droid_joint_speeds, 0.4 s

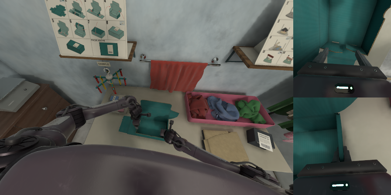R joints 13 34 -74 88 7 -53 72, 383 -110 26, 45 -1 -89, -2 -100 0, 9. L joints 37 32 -71 83 -67 -41 38, 396 131 84, 2 0 -100, -100 -7 -2, 89. Torso joints 889. Base. Head 10 55. Camera 120 11 850, 57 10 -82, 17 -99 0

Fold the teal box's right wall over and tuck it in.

[0.04, -0.08, -0.09, -0.16, 0.11, 0.00, -0.06, 0.93, 0.00, 0.00, 0.00, 0.00, -0.01, 0.00, 0.00, 0.18, -0.001, 0.000, 0.000, 0.000, 0.00, 0.00]
